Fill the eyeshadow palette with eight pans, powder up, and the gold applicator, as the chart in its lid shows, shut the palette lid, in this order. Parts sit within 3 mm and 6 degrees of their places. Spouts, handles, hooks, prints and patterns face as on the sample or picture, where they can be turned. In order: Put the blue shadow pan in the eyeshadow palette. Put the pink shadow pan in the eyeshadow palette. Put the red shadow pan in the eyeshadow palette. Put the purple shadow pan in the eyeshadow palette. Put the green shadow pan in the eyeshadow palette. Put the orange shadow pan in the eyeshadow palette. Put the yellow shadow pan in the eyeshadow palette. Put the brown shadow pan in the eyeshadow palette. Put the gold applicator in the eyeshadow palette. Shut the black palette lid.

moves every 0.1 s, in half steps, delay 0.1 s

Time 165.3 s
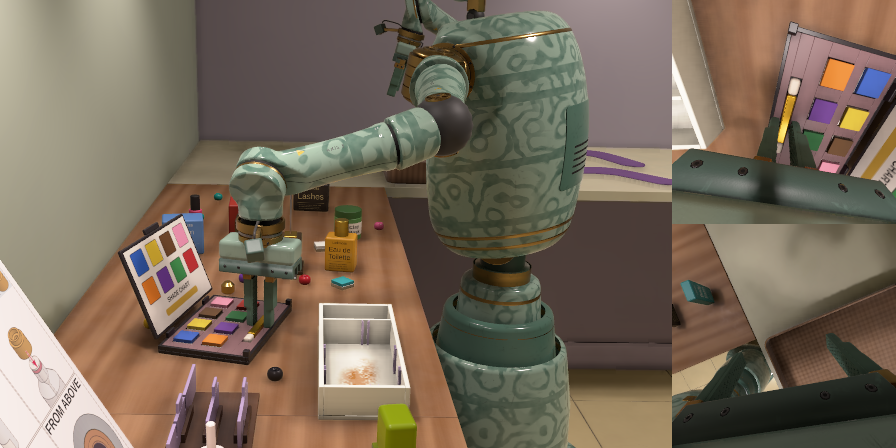C517 R539575780475597504516500599110e609553811 L474629525500600500403500524015e540557550

L500496500
L500480500501500501500
L500458500501500504525
L500432500501500507500
L499412501502500511500e524482497
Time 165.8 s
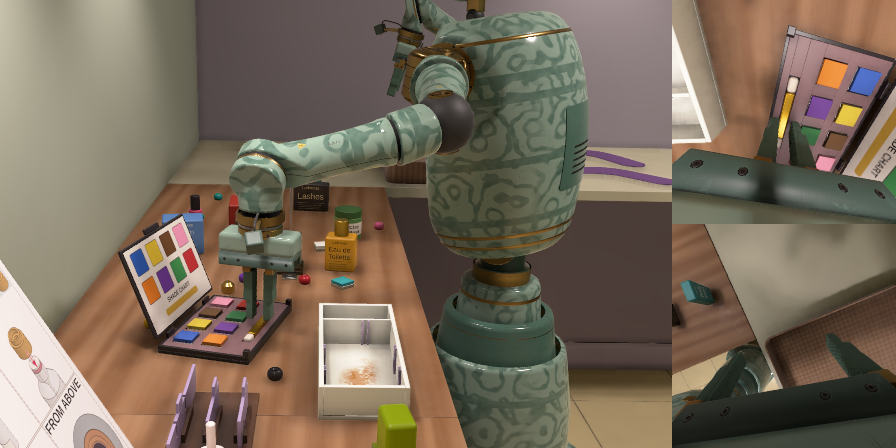C517 R539575780475597504516500599110e609553811 L474624525498600501403498524015e541555549

L493400501504500513500e520482498
L483394499504500516500e513478499
L453408497506500519500e484482501
L425430496506500519500e446490501
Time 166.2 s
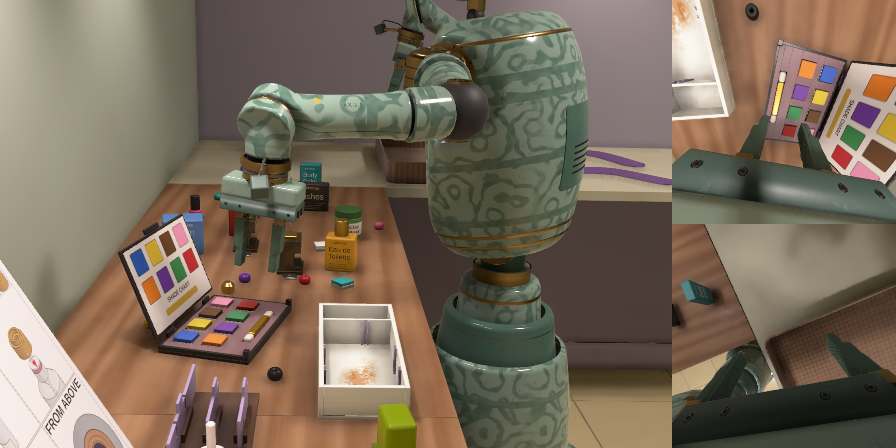C517 R539575780475597504516500599110e609553811 L472603525488599502404488524040e546550549

L400460495505500517500e425500507
L388486495504500519500
L387498493502500517500
L396502493502498514500
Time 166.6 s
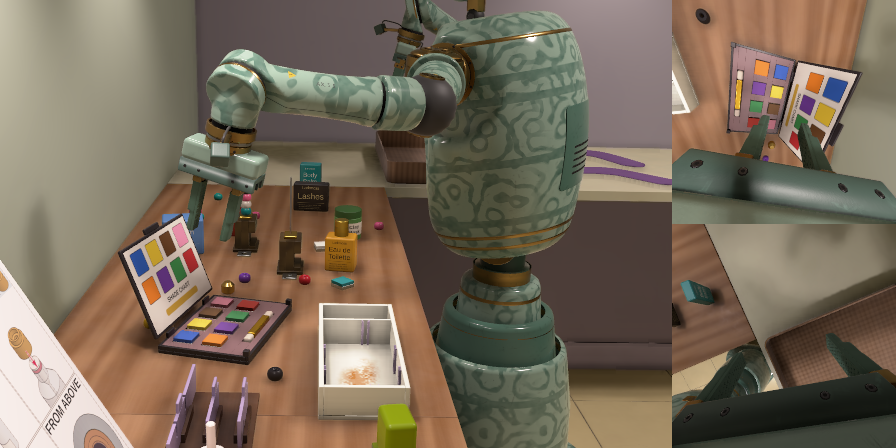C517 R539575780475597504516500599110e609553811 L453594524475597507406474523040e531550550

L418502494502498511500
L444502495501500510500
L470500498
hold
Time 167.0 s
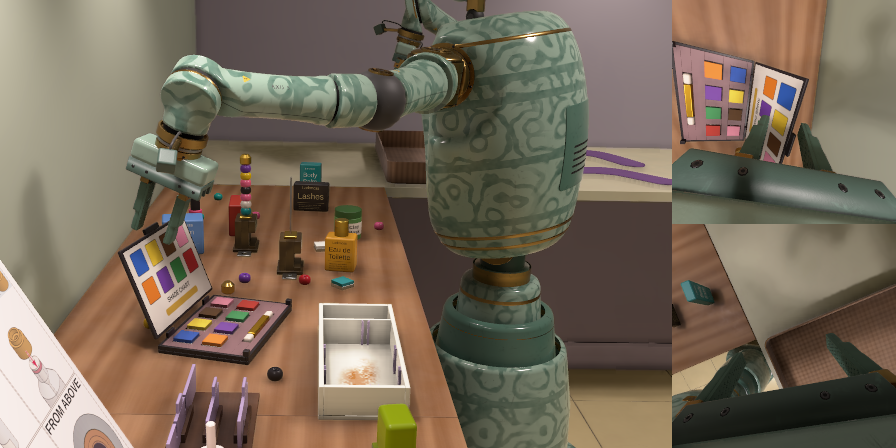C517 R539575780475597504516500599110e609553811 L435594522468594509408466522040e514549555

hold
hold
hold
L500518497
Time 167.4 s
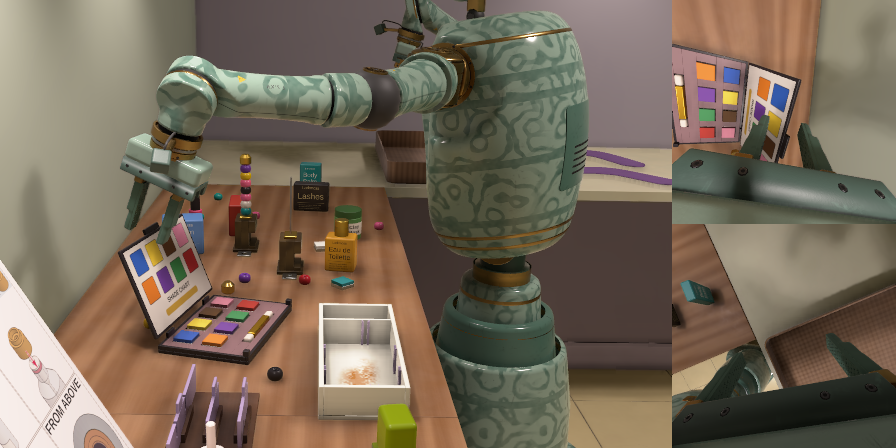C517 R539575780475597504516500599110e609553811 L434594522467594509409466522040e513549556

L500534497
L509534497
L519524496
L529506493
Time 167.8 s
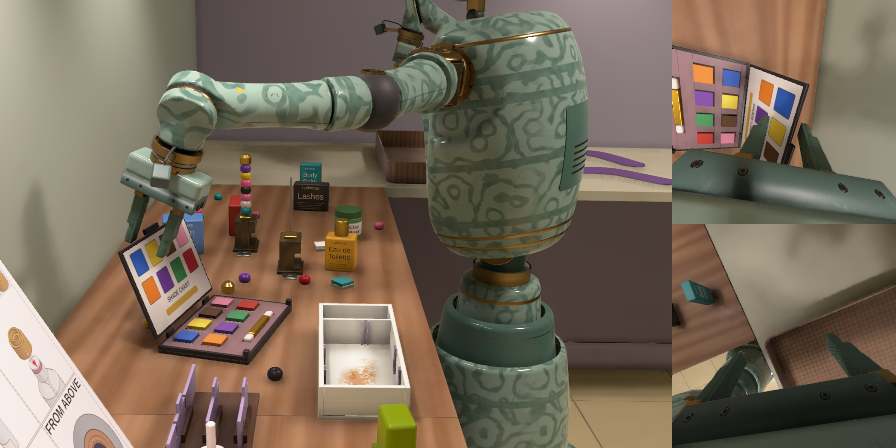C517 R539575780475597504516500599110e609553811 L434600522467594508409466522040e514549556

L540498487
L546496485e542512486
L549498485e546508487
L554504485e547506486
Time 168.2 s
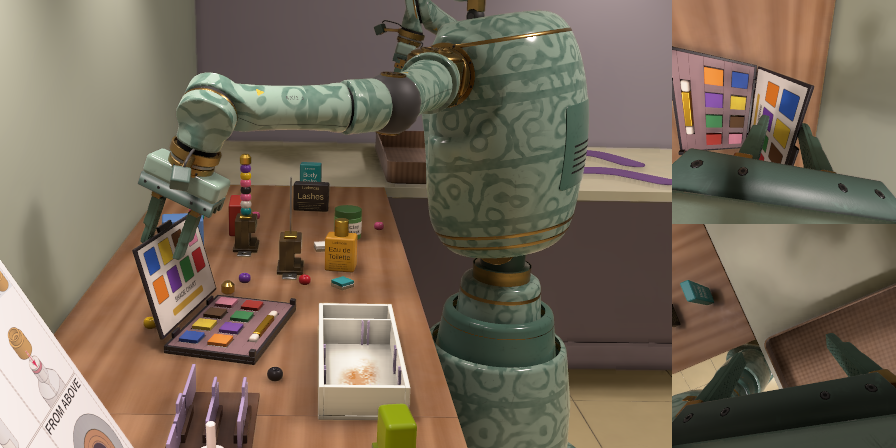C517 R539575780475597504516500599110e609553811 L441599521466593509409464522041e522550553

L559502484
L566506483499500496500
L571512483497500491500
L573520481496500484500
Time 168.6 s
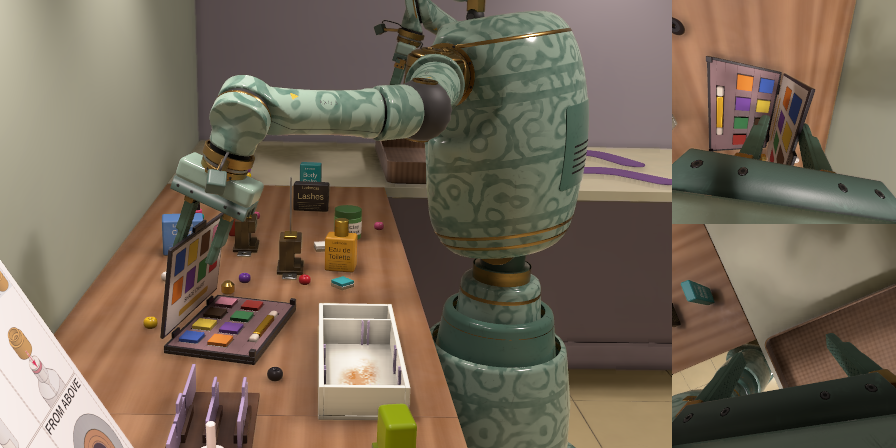C517 R539575780475597504516500599110e609553811 L454600517467594508409466522040e533551550

L570526481495500477500
L564536484495500474500e513498499
L556542486495500474500e506504500
L544544489494500476500
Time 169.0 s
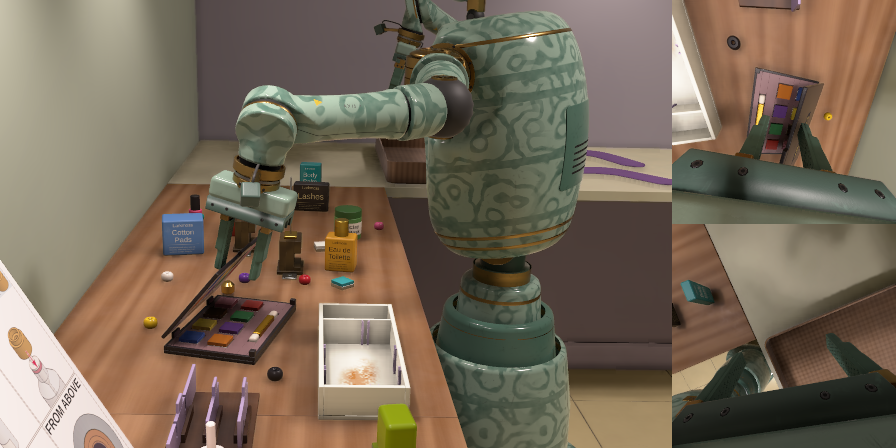C517 R539575780475597504516500599110e609553811 L469606513481598505405481523040e540550549

L536544491494500479500
L527542494495500483500
L520538495498500489500
L516534496499500493500
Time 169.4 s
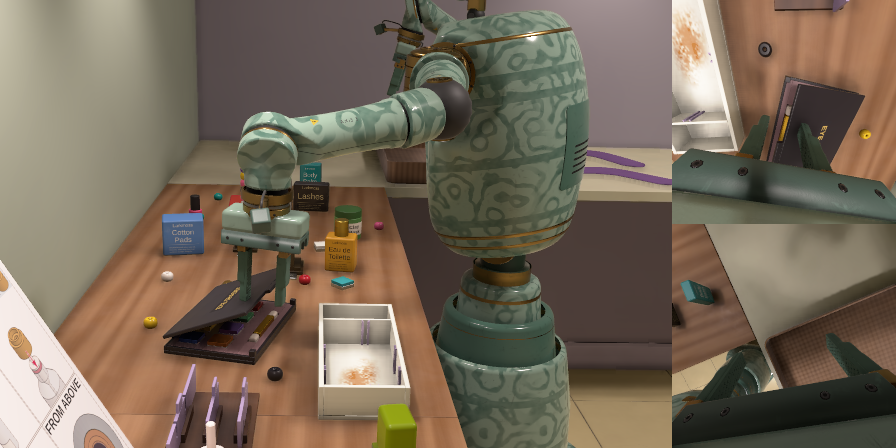C517 R539575780475597504516500599110e610553811 L477615511497600501403497524040e539551549

L511532498
L506524497
L504518499
L503514500
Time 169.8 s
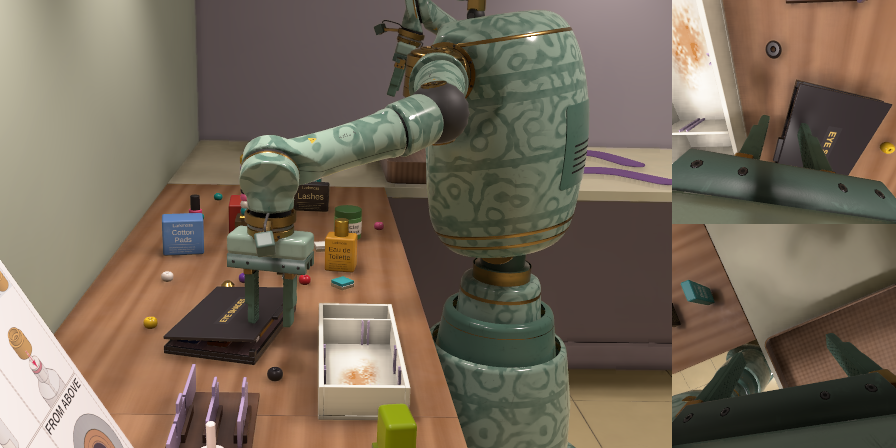C517 R539575780475597504516500599110e610553811 L479622511500600500403500524040e538552549

L501512499
L501514499
L501518499
hold
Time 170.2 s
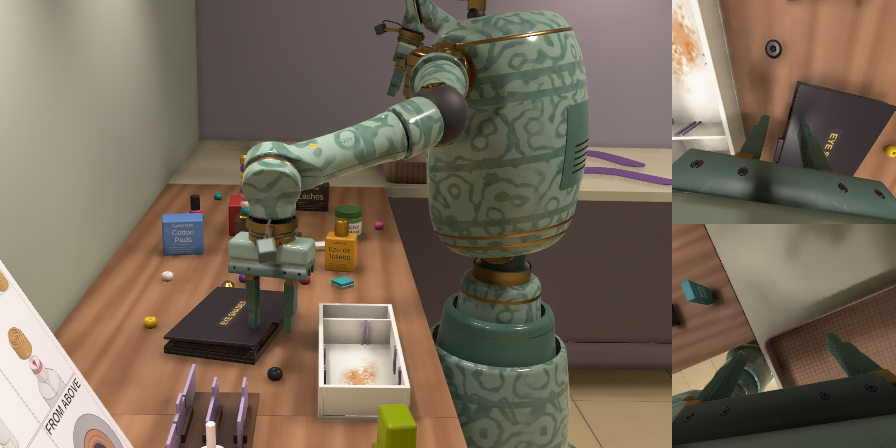C517 R539575780474597504516500599110e610553811 L479624511499600500403499524040e538553549

L501516499
hold
hold
L501518499
